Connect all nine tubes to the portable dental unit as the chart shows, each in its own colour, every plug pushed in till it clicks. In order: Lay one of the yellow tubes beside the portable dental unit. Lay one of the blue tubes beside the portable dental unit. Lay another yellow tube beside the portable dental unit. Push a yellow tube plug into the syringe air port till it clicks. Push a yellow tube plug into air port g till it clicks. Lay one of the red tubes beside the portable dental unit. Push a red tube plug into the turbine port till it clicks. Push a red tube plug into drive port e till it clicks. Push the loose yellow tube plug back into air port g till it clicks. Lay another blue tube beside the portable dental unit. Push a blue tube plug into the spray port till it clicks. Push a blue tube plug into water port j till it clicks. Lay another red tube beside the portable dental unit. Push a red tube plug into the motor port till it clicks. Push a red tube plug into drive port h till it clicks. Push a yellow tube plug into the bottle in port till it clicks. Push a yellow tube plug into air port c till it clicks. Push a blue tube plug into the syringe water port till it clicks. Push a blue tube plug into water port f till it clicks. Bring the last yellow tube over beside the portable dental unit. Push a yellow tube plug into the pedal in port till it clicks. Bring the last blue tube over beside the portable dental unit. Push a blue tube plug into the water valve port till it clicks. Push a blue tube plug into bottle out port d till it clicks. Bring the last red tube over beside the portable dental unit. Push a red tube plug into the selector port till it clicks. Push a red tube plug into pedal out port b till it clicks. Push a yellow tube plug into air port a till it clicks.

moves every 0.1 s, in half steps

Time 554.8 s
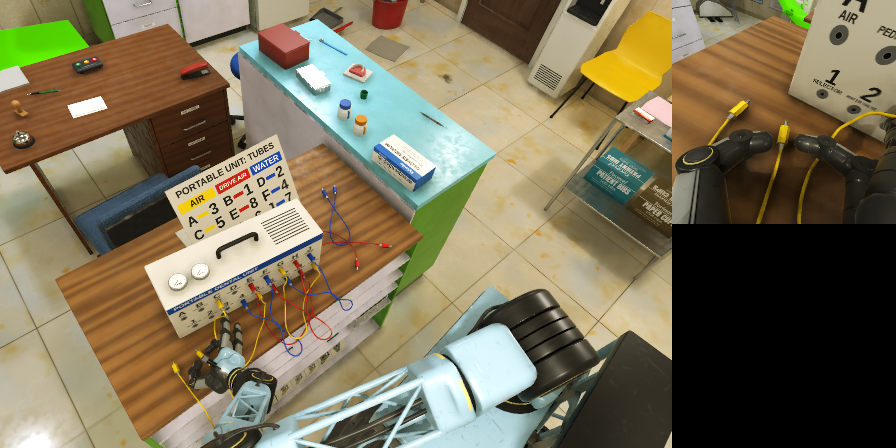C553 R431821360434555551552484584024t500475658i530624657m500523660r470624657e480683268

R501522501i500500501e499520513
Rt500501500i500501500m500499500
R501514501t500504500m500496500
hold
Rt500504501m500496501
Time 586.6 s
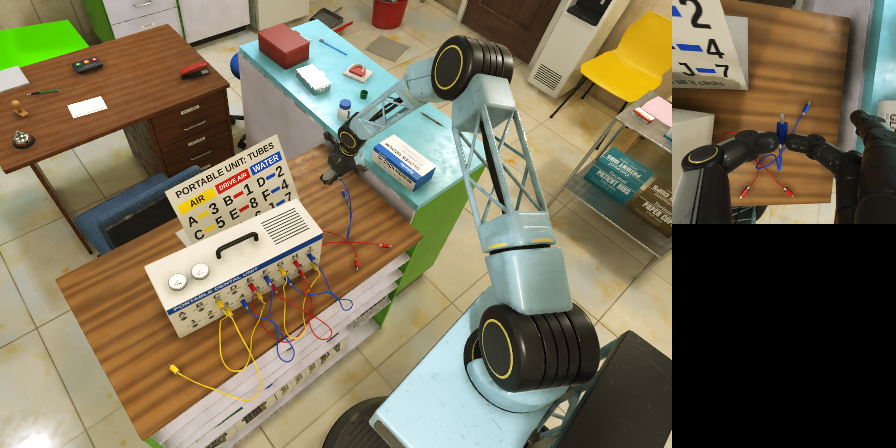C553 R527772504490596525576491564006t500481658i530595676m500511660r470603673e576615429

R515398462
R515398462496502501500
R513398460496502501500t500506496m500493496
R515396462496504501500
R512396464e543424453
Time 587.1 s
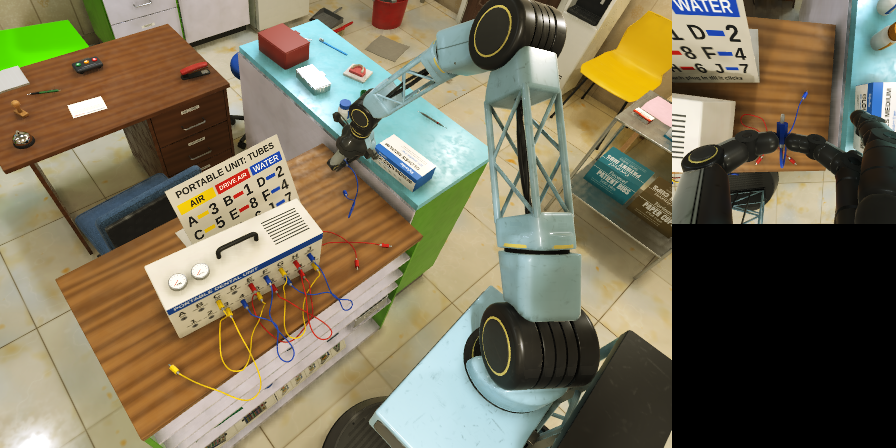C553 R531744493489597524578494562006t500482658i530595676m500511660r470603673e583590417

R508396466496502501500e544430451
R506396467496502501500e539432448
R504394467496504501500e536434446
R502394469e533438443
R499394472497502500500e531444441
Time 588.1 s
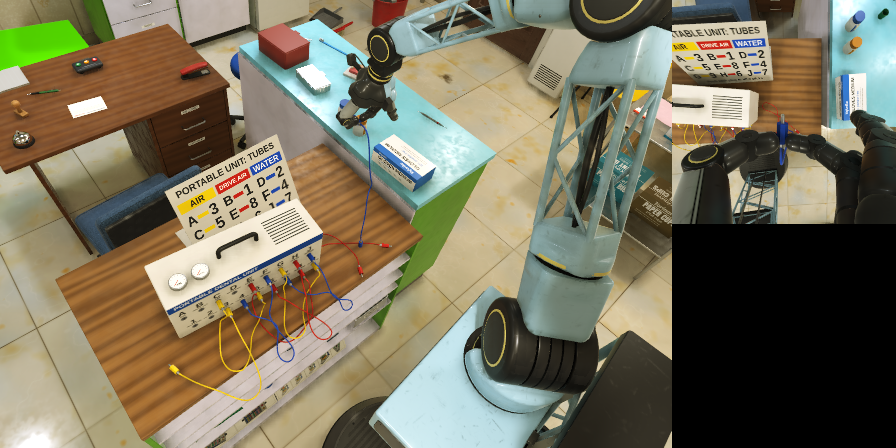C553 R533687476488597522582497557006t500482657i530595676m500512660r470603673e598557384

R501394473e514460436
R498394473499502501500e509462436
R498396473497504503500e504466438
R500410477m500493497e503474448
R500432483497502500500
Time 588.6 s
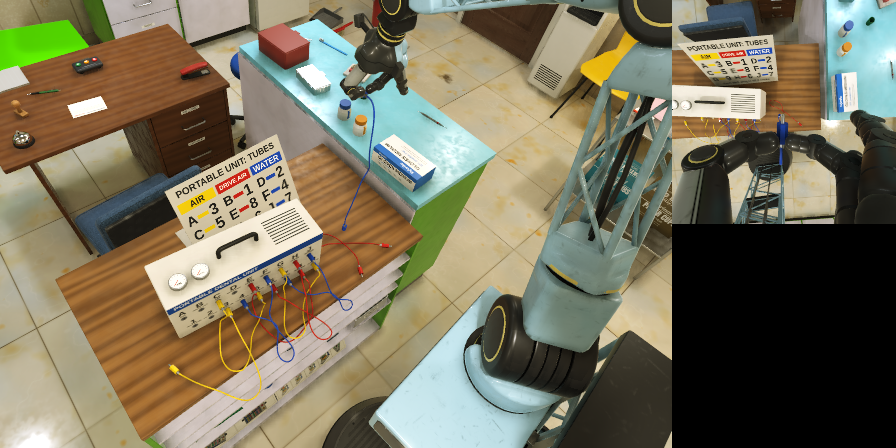C553 R532660469487597521583499555006t500482657i530595676m500512660r470603673e600547367

R501458490
R499480496t500507496m500491496
R499492499t500506497m500492497r500505497
Rt500503499m500494498
Rt500502499i500504499m500494497r500507495
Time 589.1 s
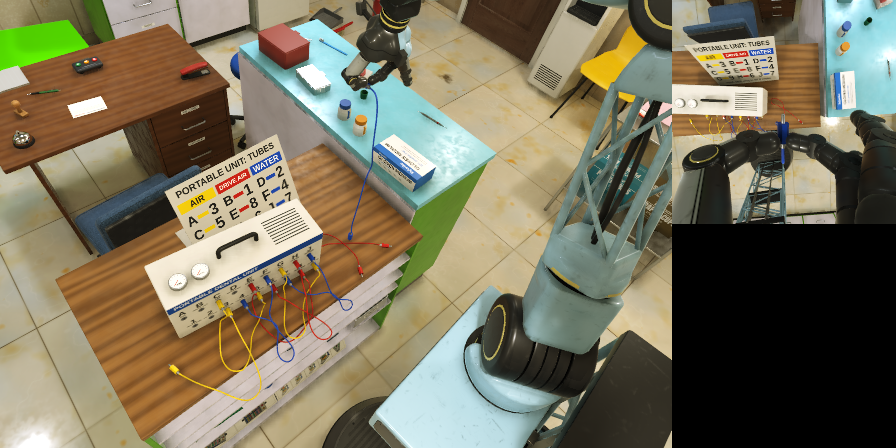C553 R532654467487597521584499555006t500483657i530595676m500512662r470606672e600545363

Ri500506497r500506496
Ri500507497r500505496
Ri500505497r500506496
hold
hold
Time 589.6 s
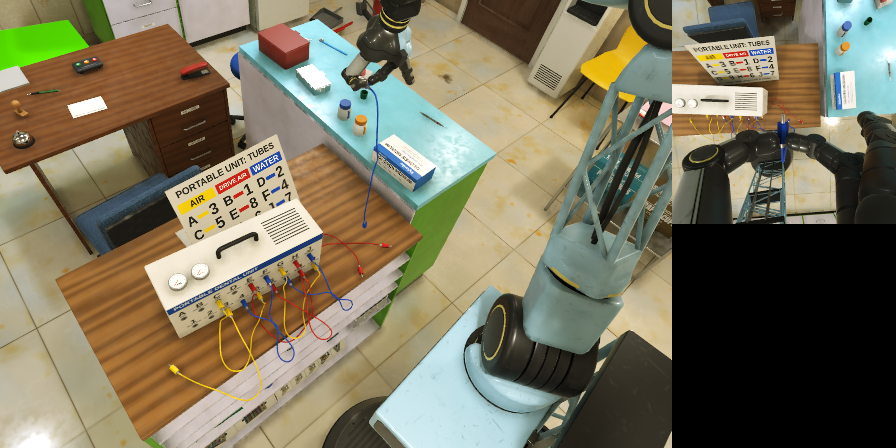C553 R532654467487597520584500555006t500482657i530603672m500512662r470611669e600545363

Ri500502499r500503498
hold
hold
hold
hold
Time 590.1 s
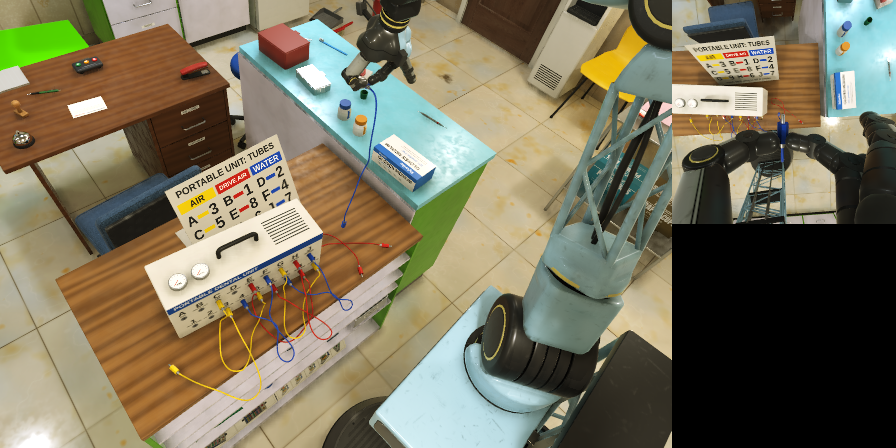C553 R532654467487597520584500555006t500482657i530605671m500512662r470613667e600545363

hold
hold
hold
hold
hold
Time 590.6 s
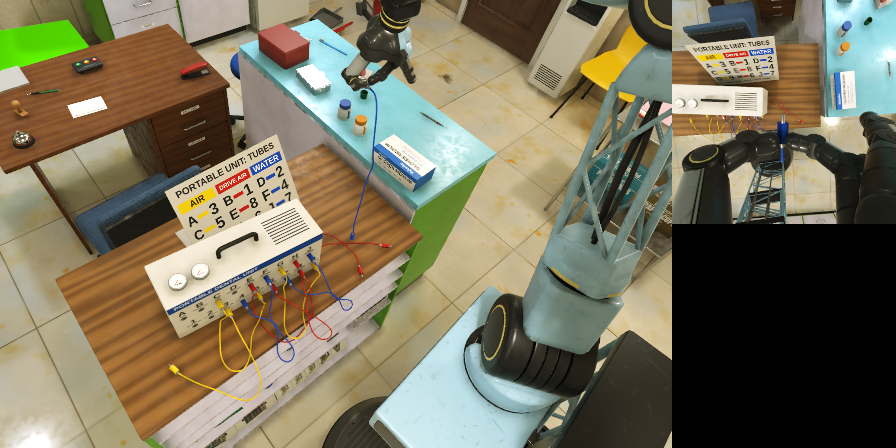C553 R532654467487597520584500555006t500482657i530605671m500512662r470613667e600545363

hold
hold
hold
hold
hold
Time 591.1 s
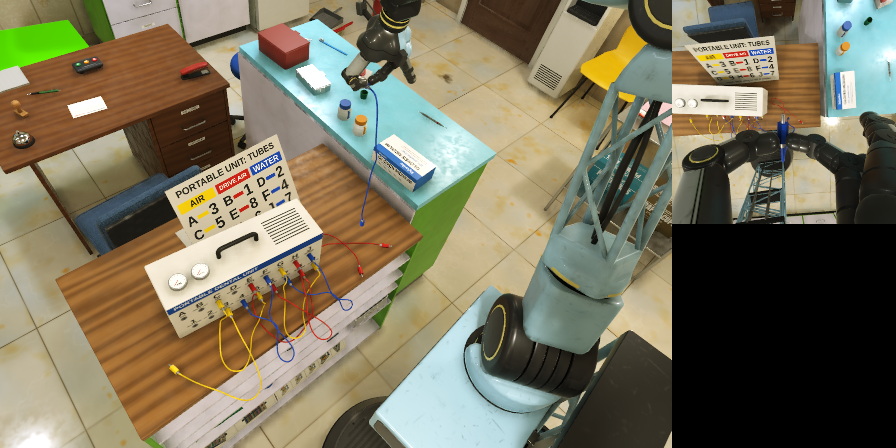C553 R532654467487597520584500555006t500482657i530605671m500512662r470613667e600545363

hold
hold
hold
hold
hold
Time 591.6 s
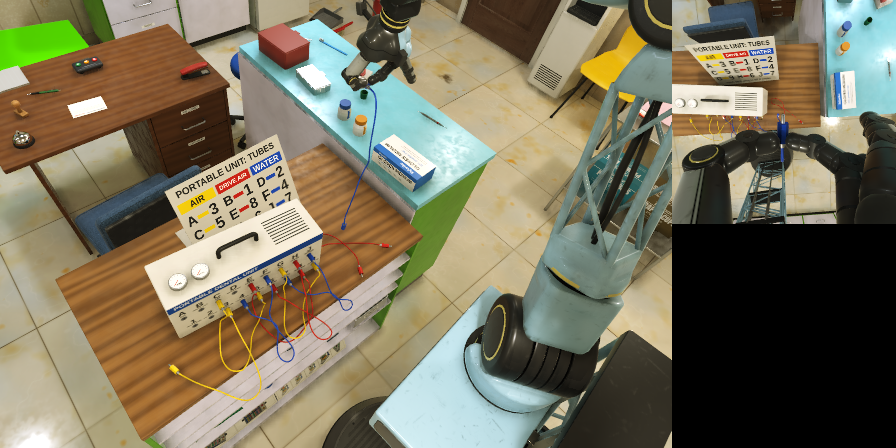C553 R532654467487597520584500555006t500482657i530605671m500512662r470613667e600545363

hold
hold
hold
hold
hold
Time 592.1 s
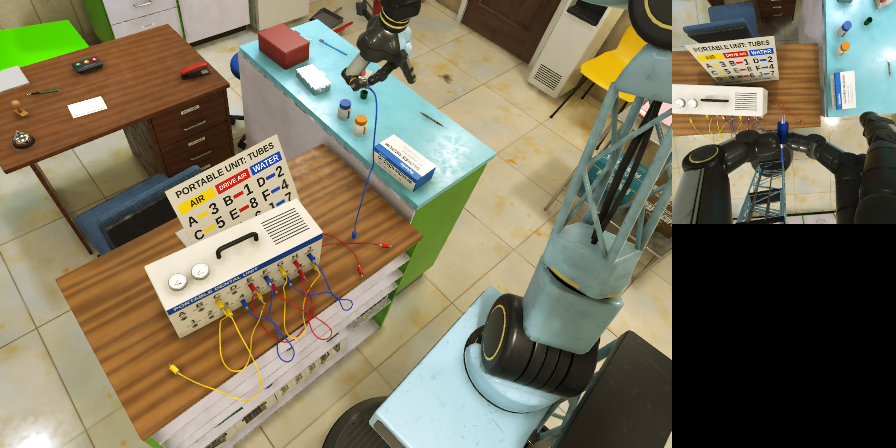C553 R532654467487597520584500555006t500482657i530605671m500512662r470613667e600545363

hold
hold
hold
hold
hold
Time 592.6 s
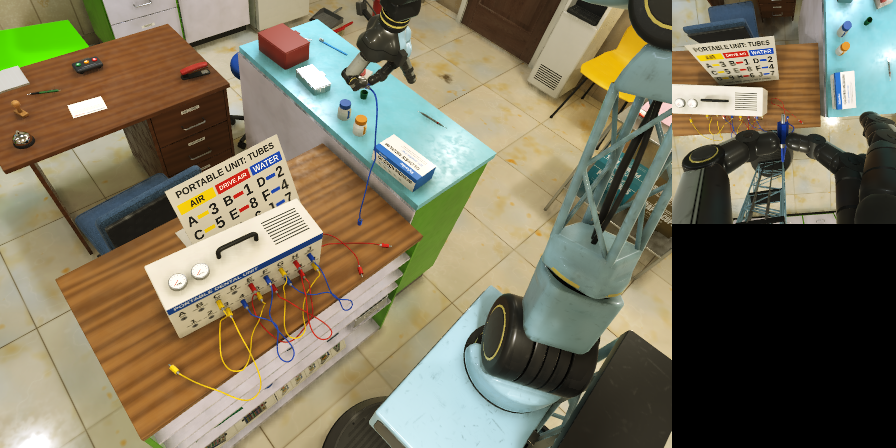C553 R532654467487597520584500555006t500482657i530605671m500512662r470613667e600545363

hold
hold
hold
hold
hold
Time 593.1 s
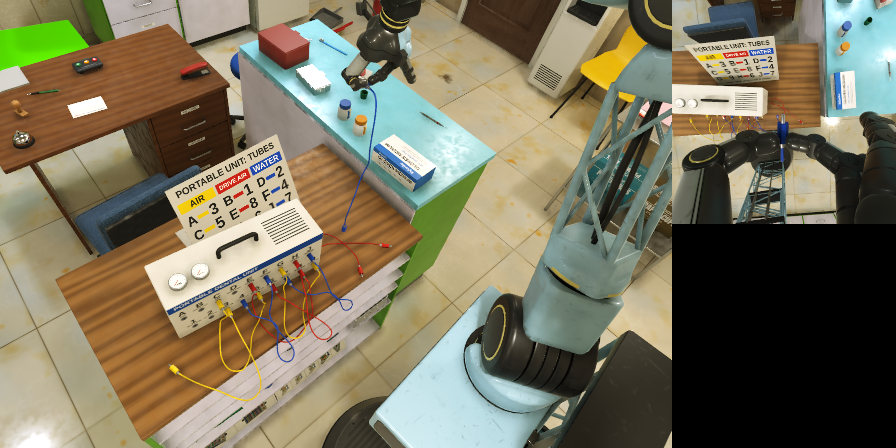C553 R532654467487597520584500555006t500482657i530605671m500512662r470613667e600545363

R500498497
R498498493
R494496486
R491492480
R488490475
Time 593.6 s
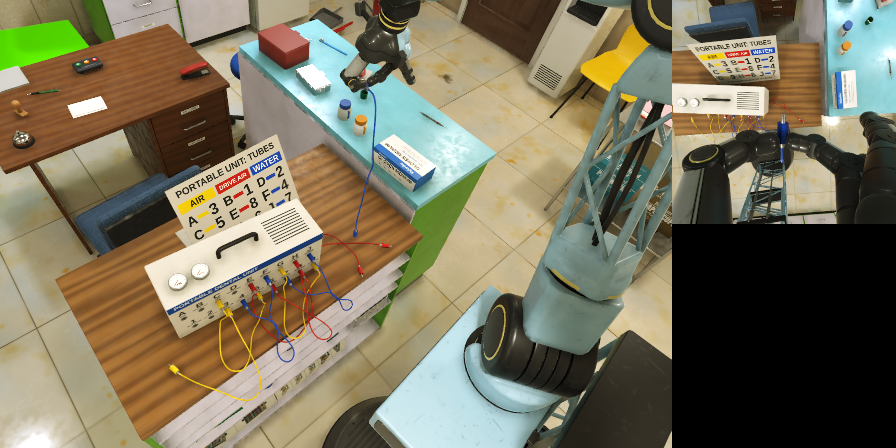C553 R531653465487597521584500555006t500482657i530605671m500512662r470613667e599544361

R485490469497500500500
R481488462
R475486457499500499500
R468486453
R461486448e490492473
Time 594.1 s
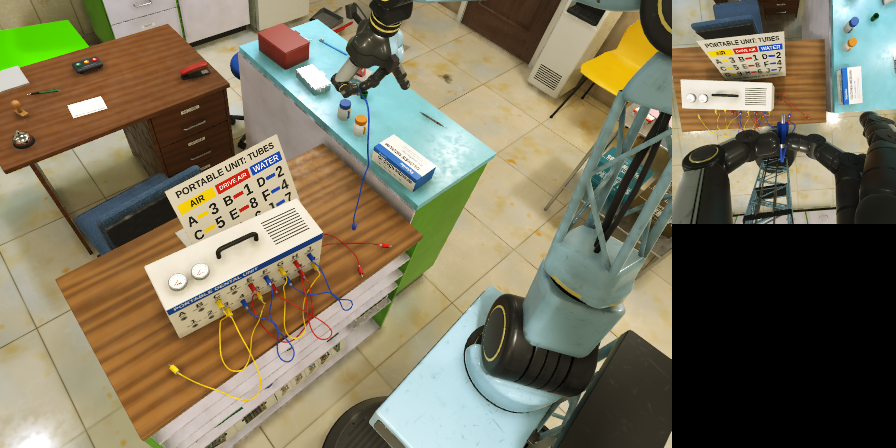C553 R525650454488597520584500555006t500482657i530605671m500512662r470613667e596541353

R457486444497500500500
R454488441
R442488436m500493496
R435486432499498499500t500503499i500498501m500493495r500499501
R431488431i500495503m500492495r500497502
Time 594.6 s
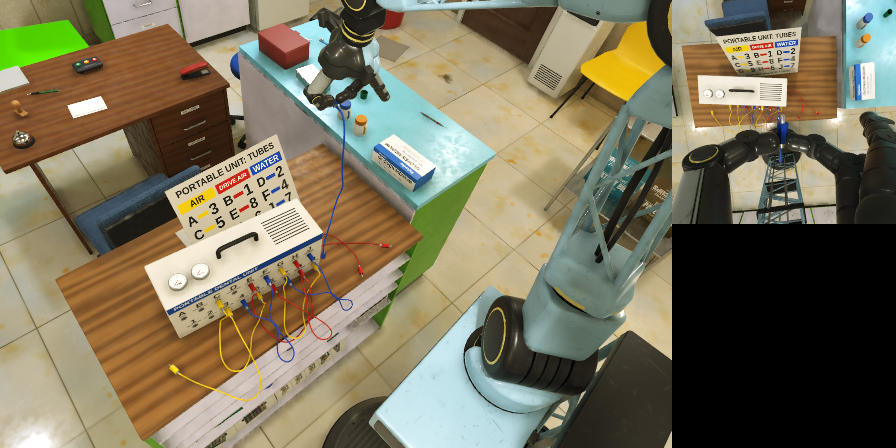C553 R511647437488598519583500555006t500482657i530604671m500512662r470613667e591539344

R428490431499500499500t500504498i500493504m500491495r500497502
R424492432t500505497i500493503m500491495r500497502e486500500
R418494435497500500500t500506496i500495502m500490494r500496502
R417498439r500496502
R413500438t500506497i500499501r500496502
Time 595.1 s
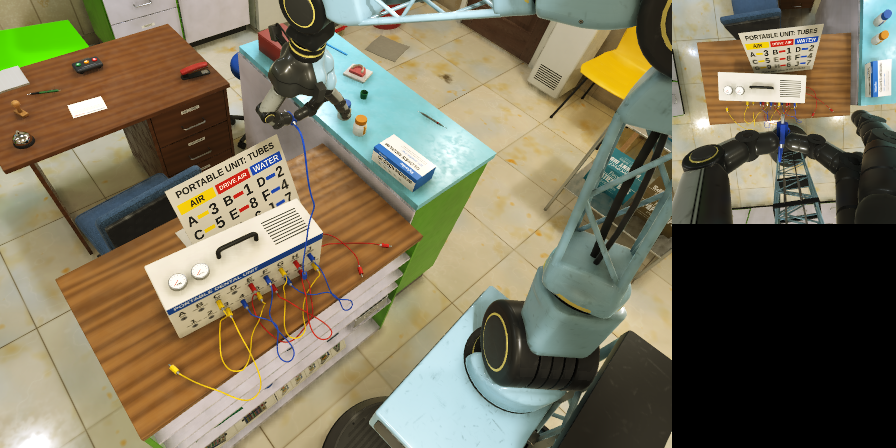C553 R489645419489598518584500555006t500482658i530596675m500511661r470606671e586539344

R411500439i500499501r500494503
R410502441r500493503
R410502444t500504497i500499501m500493496r500494503e463516539
R411504445t500503498i500502499m500495497r500496502e460520542
R410508449i500505498r500501500e451522542
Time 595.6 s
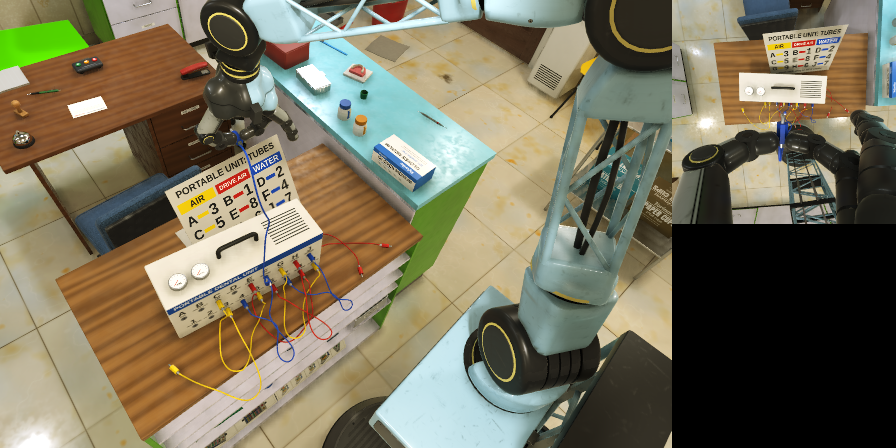C553 R465645402489598517584499555006t500482658i530595676m500511661r470599675e575543353

R409510454i500506497r500503498e443524539
R410514461i500506497r500504498e438528538
R415520468r500503498e436532535
R420524473e437532531
R426526476r500502499e438532527
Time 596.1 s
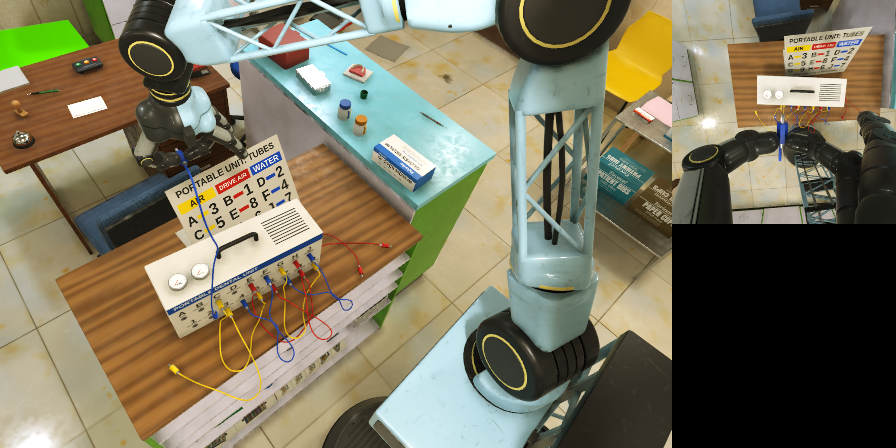C553 R441650392489598517584500555006t500482658i530602673m500511661r470602672e558551363

R430528480i500501499e441532524
R437532484t500504498i500499500m500494497r500499501e442532519
R446536490t500505497i500497501m500493496r500496502e448532517
R450538494i500495502m500492496r500494503e452532515
R458538498t500506497i500495503e456530514
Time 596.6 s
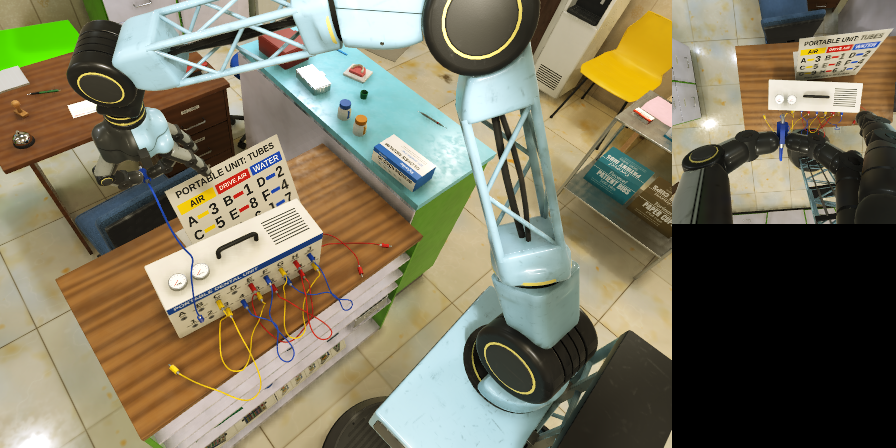C553 R424659388489598517584500555006t500482658i530600674m500511661r470600674e542560369

R463538501t500506496i500496502m500491495r500495502e462528513
R470538505t500506497i500497502m500492496e469526512
R477536506t500504498m500494497e473522510
R485532507t500503498i500501499m500495497r500501500e479518510
R490528507i500504498r500505498e486514509
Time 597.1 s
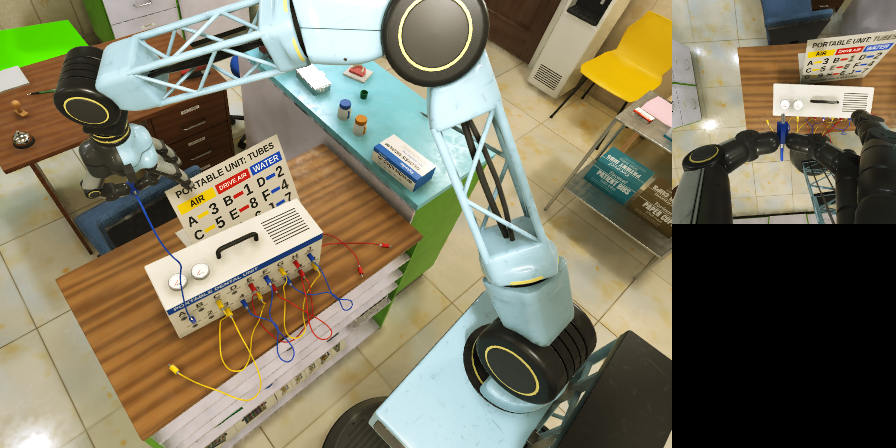C553 R416669390489598517584500555006t500482658i530596676m500512662r470596676e534567372

R494526503i500506497r500506497e489510506
R497522500i500506497r500506497e492508503
R500516500e494506503
R500512500i500503498r500503498e497504503
R501508501
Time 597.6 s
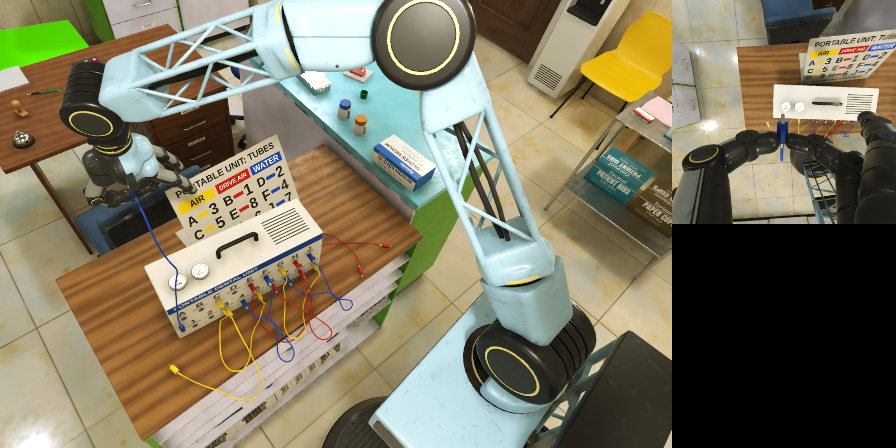C553 R415675390489598517584500555006t500482658i530603672m500512662r470603672e532570374

R501508501
hold
hold
hold
hold
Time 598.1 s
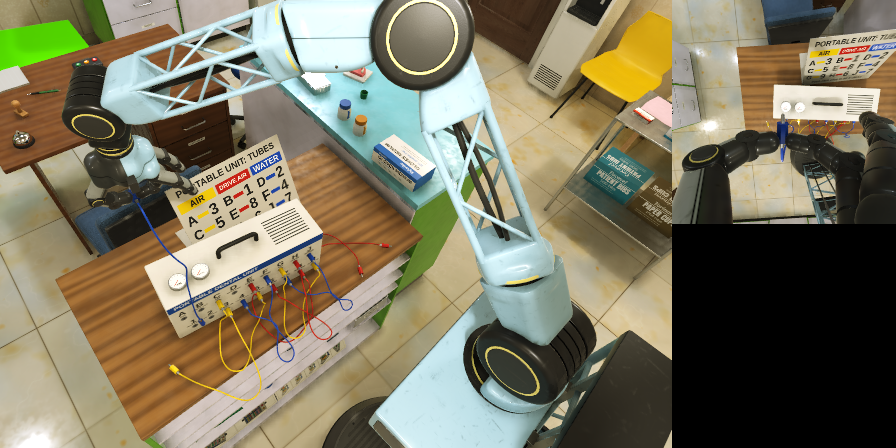C553 R415676390488598517584500555006t500482658i530604671m500512662r470604671e532570374

hold
hold
hold
hold
hold
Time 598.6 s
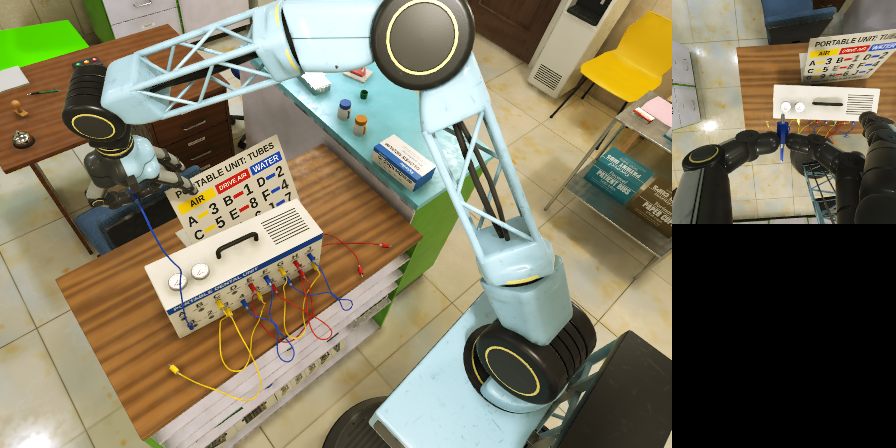C553 R415676390488598517584500555006t500482658i530604671m500512662r470604671e532570374

hold
hold
hold
hold
hold
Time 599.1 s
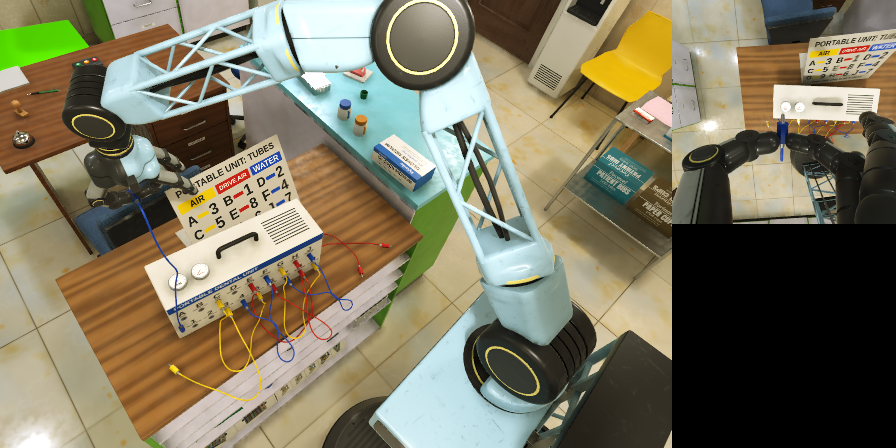C553 R415676390488598517584500555006t500482658i530604671m500512662r470604671e532570374

hold
hold
hold
hold
hold
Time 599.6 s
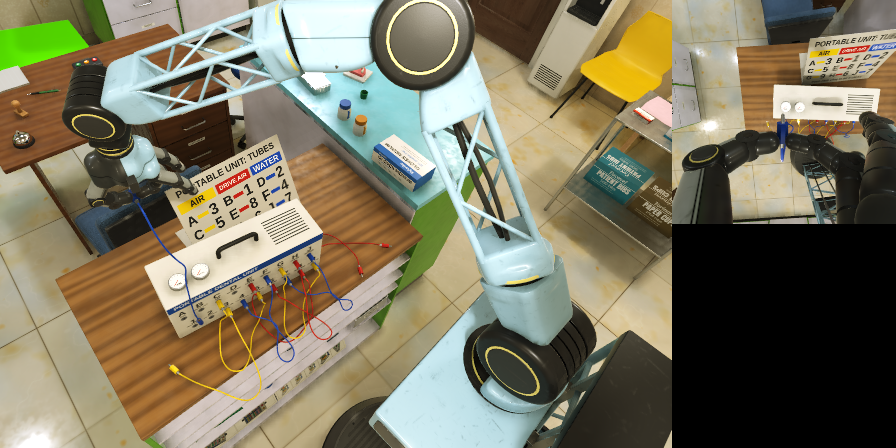C553 R415676390488598517584500555006t500482658i530604671m500512662r470604671e532570374

hold
hold
hold
hold
hold
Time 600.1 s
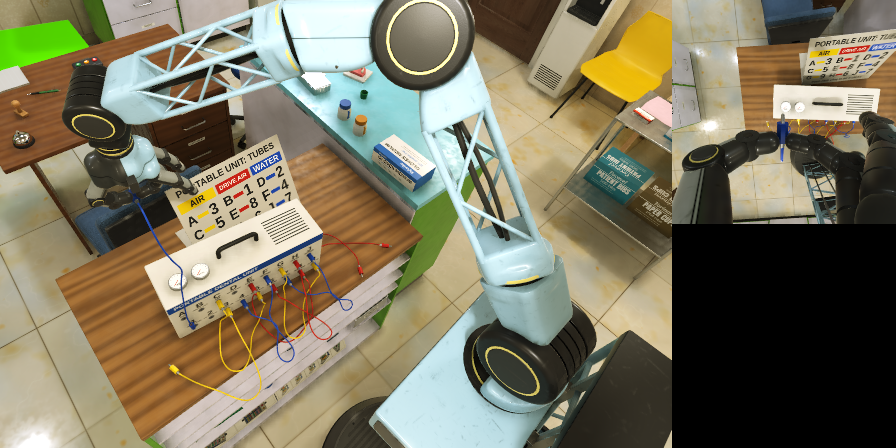C553 R415676390488598517584500555006t500482658i530604671m500512662r470604671e532570374

hold
hold
hold
hold
hold
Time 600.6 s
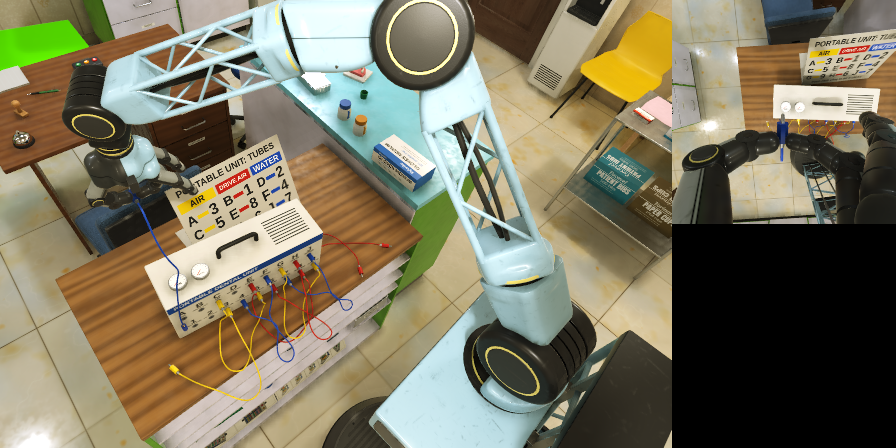C553 R415676390488598517584500555006t500482658i530604671m500512662r470604671e532570374

hold
hold
hold
hold
hold
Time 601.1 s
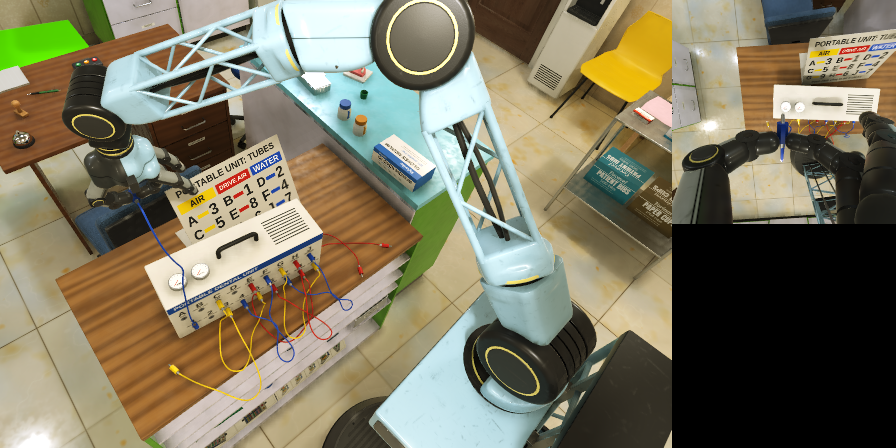C553 R415676390488598517584500555006t500482658i530604671m500512662r470604671e532570374

hold
hold
hold
hold
hold
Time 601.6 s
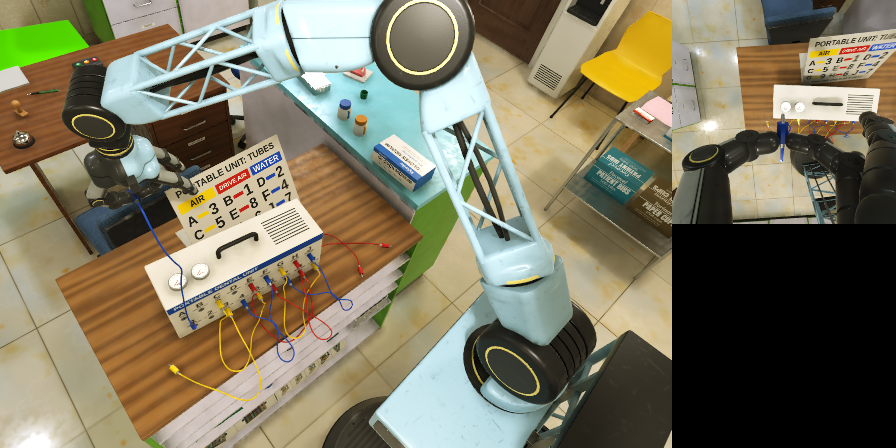C553 R415676390488598517584500555006t500482658i530604671m500512662r470604671e532570374

hold
hold
hold
hold
hold
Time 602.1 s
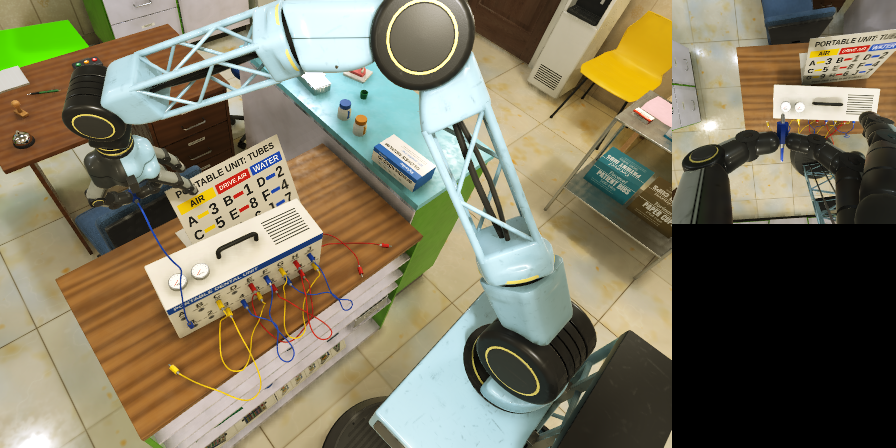C553 R415676390488598517584500555006t500482658i530604671m500512662r470604671e532570374

hold
hold
hold
hold
hold
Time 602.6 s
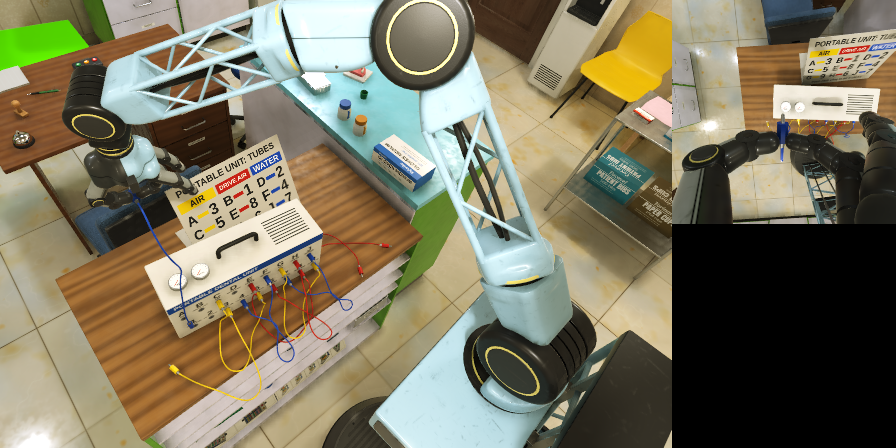C553 R415676390488598517584500555006t500482658i530604671m500512662r470604671e532570374

hold
hold
hold
hold
hold
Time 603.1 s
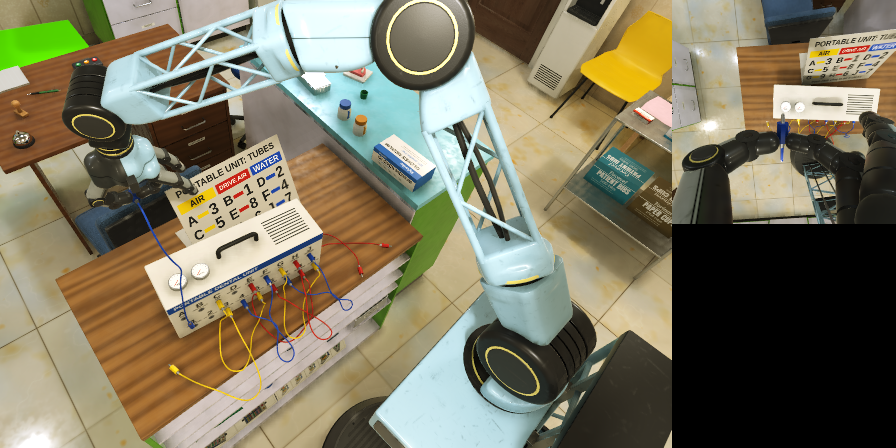C553 R415676390488598517584500555006t500482658i530604671m500512662r470604671e532570374

hold
hold
hold
hold
hold
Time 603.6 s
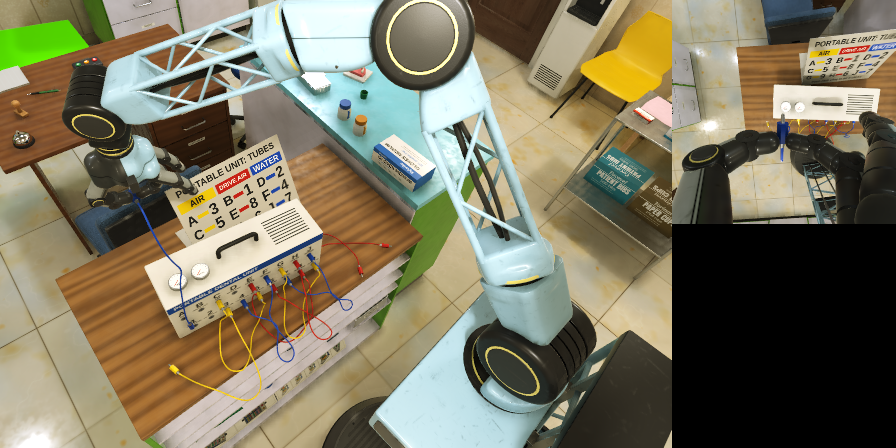C553 R415676390488598517584500555006t500482658i530604671m500512662r470604671e532570374

hold
hold
hold
hold
hold
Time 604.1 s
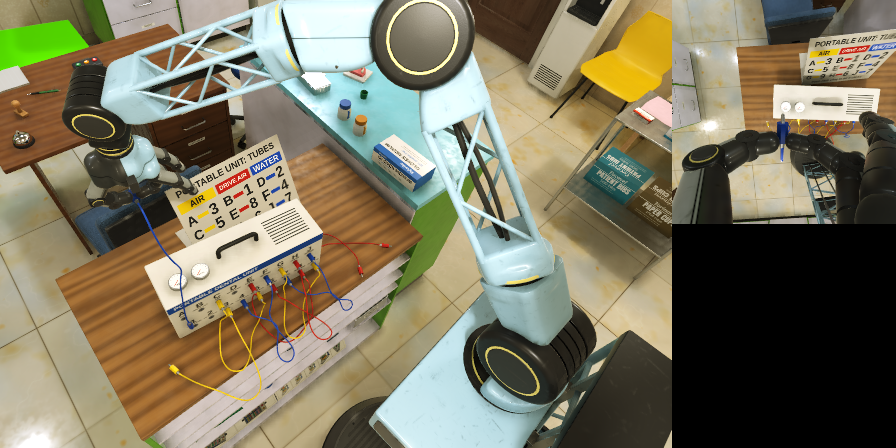C553 R415676390488598517584500555006t500482658i530604671m500512662r470604671e532570374

hold
hold
hold
hold
hold
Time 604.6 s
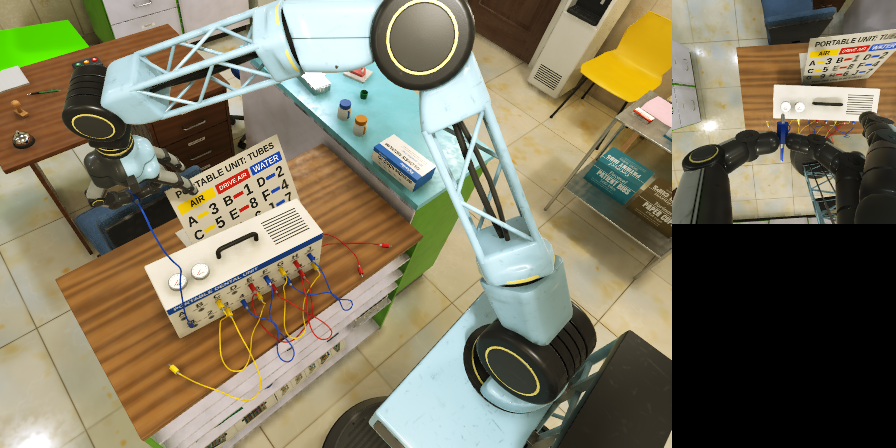C553 R415676390488598517584500555006t500482658i530604671m500512662r470604671e532570374

hold
hold
hold
hold
hold
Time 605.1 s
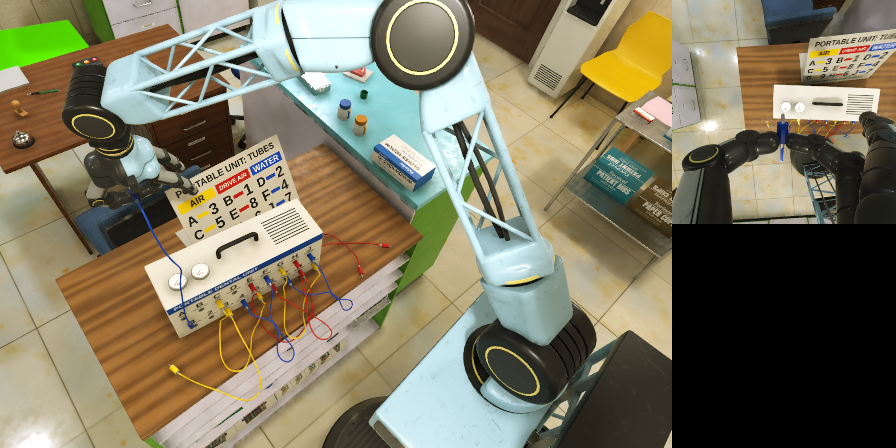C553 R415676390488598517584500555006t500482658i530604671m500512662r470604671e532570374

hold
hold
hold
hold
R508516491501500499500
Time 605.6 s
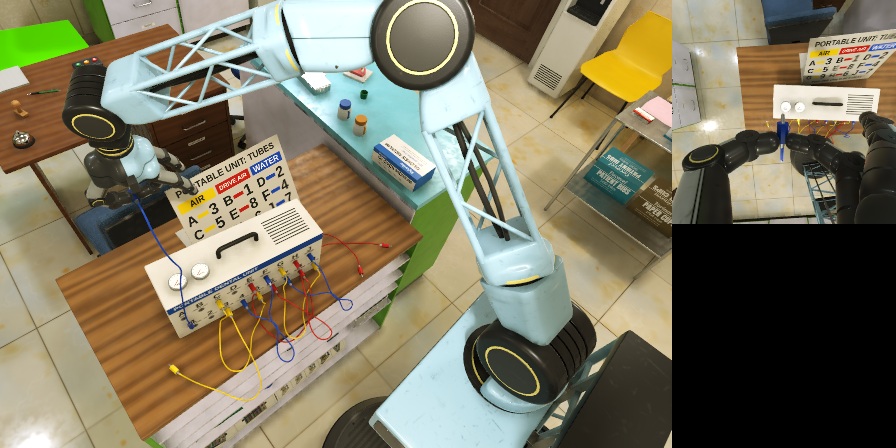C553 R415676390488598517584500555006t500482658i530604671m500512662r470604671e532570374

R514532480501498499500
R516540474
R518540473499500499500i500501500
R521538470499500499500e499500499
R526534461500498497500e501496496
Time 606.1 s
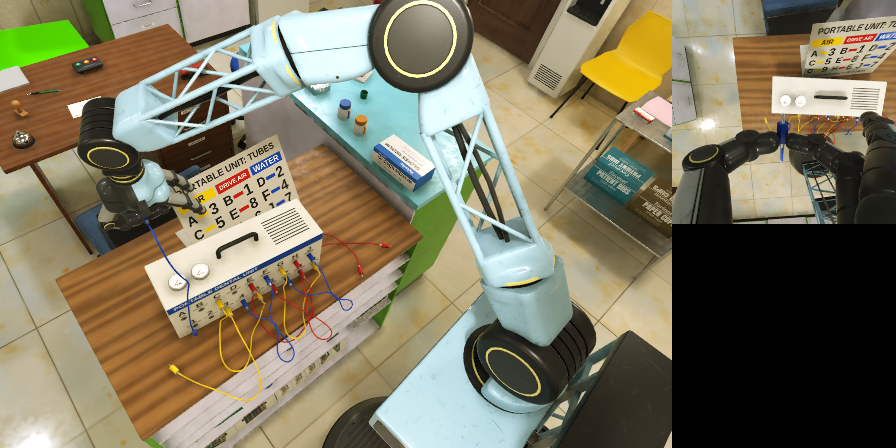C553 R420686384490598517583499555006t500482658i530605671m500512662r470604671e531569372

R537532444e507486484
R548532427500498497500i500499500e508478474
R554534418500496497500e506474465
R555536417500496497500t500504498i500498501m500494497r500498501e500468442
R552542420499498496500t500505497i500496502m500493496r500495503e492468425
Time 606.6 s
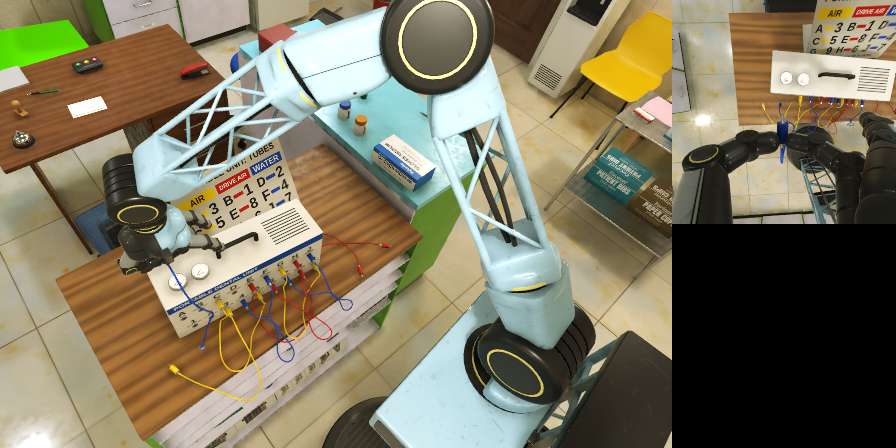C553 R432696365491598518582497558006t500482658i530604672m500512662r470604671e532563363

R549546423499498496500i500494503m500492496r500494503e488480438
R544558431499498496500t500506496i500494503m500491495r500494503e481498465
R541572443499498496500t500505497i500495503m500492496r500495503e470512479
R533578457499498496500t500506497m500491495
R522576466500498497500i500497501e456520471
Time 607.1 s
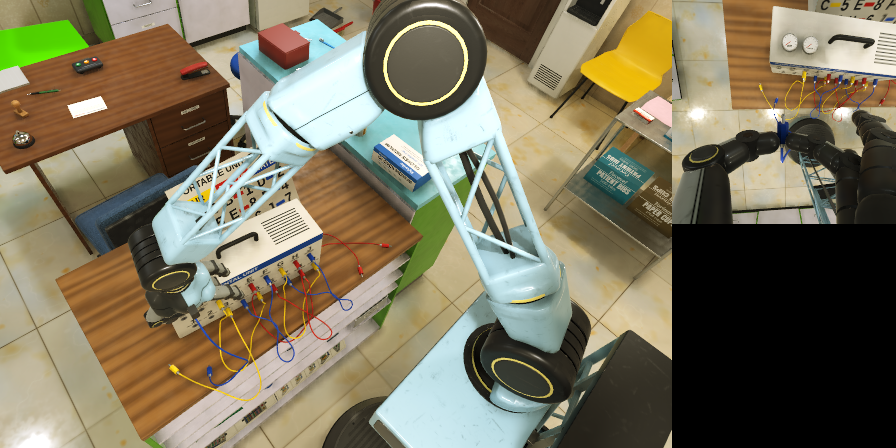C553 R444714348494598517581495559006t500482657i530596676m500512662r470596676e526562352

R516574471500498497500e450518451
R515576473500498497500r500499500e447522440
R514578474500498497500e442528439
R502586477501496499500e435542443
R488596480501496499500e424556446
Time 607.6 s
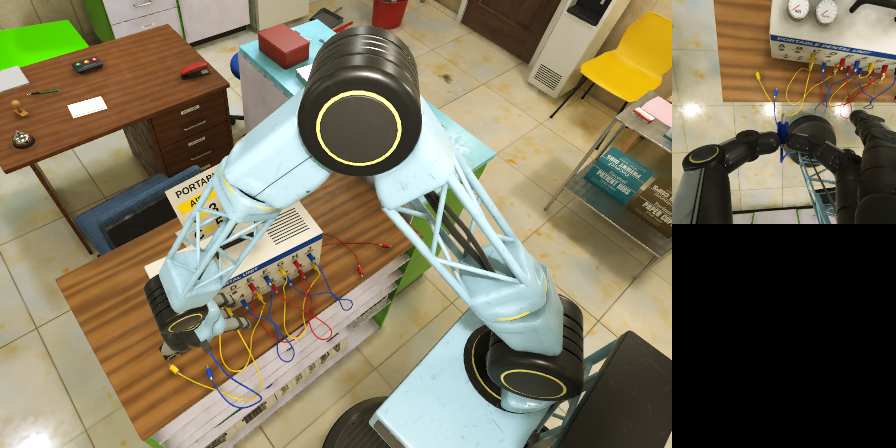C553 R447736340496599516579493561006t500483657i530594676m500512662r470595676e510570338

R470598485500498497500e420570442
R453592491500498497500e421576441
R443588495501498499500e427582446
R441586498501498499500e433586449
R439586500501496499500e438590452
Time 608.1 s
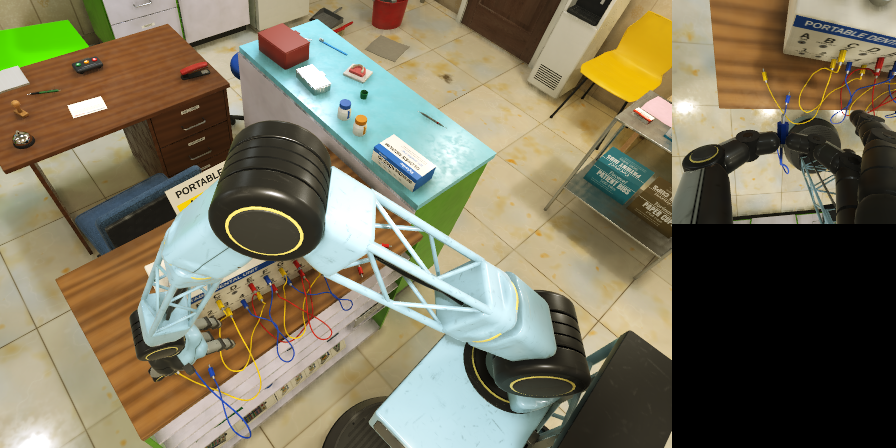C553 R434761338499599516578490562006t500483657i530594676m500512662r470595676e489592324

R435584498501496499500e444592463
R431582497e450594483
R429580499500498500500e456596499
R428578500499496499500e462598505
R426576499e465604508
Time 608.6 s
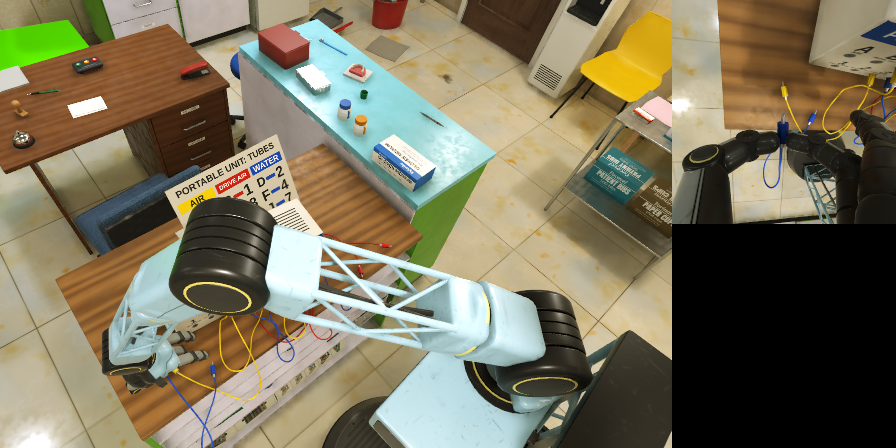C553 R415784337502599516575488565006t500483657i530594676m500512662r470595676e476619321

R432580501500498500500e470606510
R443588504500498500500
R459594508
R475598512
R488592513
